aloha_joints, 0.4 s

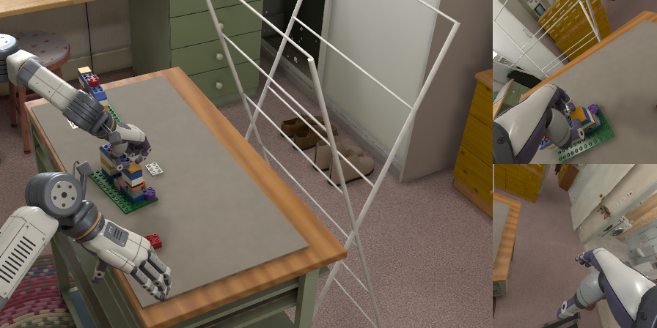R joints 94 30 -69 94 -118 95 -123, 615 -107 295, 0 0 -100, 100 0 0, 96, tips 15 -12 123, 21 106 124, 4 106 125, -13 107 122, -28 104 102. L joints 79 80 -81 120 50 -85 85, 493 430 121, 0 0 -100, -72 -69 0, 7, tips 17 -30 107, 18 -61 108, 6 -43 74, -10 -40 66, -22 -39 59. Torso joints 693. Base. Camera 855 -947 1214, -5 79 -61, 100 9 4
[1.380, 1.397, -1.422, 2.089, 0.877, -1.490, 1.492, 0.08, 0.017, -0.030, 0.107, 0.018, -0.061, 0.108, 0.006, -0.043, 0.074, -0.010, -0.040, 0.066, -0.022, -0.039, 0.059, 1.643, 0.530, -1.199, 1.642, -2.054, 1.654, -2.143, 1.00, 0.015, -0.012, 0.123, 0.021, 0.106, 0.124, 0.004, 0.106, 0.125, -0.013, 0.107, 0.122, -0.028, 0.104, 0.102, 0.693, 0.000, 0.000, 0.000]

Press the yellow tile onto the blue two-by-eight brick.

[1.370, 1.395, -1.427, 2.087, 0.867, -1.480, 1.499, 0.00, 0.018, -0.037, 0.104, 0.018, -0.055, 0.105, 0.006, -0.043, 0.073, -0.010, -0.040, 0.064, -0.021, -0.039, 0.058, 1.643, 0.530, -1.199, 1.642, -2.054, 1.654, -2.143, 1.00, 0.015, -0.012, 0.123, 0.021, 0.106, 0.124, 0.004, 0.106, 0.125, -0.013, 0.107, 0.122, -0.028, 0.104, 0.102, 0.693, 0.000, 0.000, 0.000]
